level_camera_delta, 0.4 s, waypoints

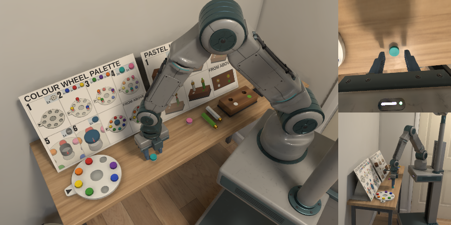R -57 855 576, 1 100 0, 84 -1 54, 44. Base. Camera 893, 0 74 67, 100 0 0

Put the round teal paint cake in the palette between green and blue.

R499517500501500501500 B500500500
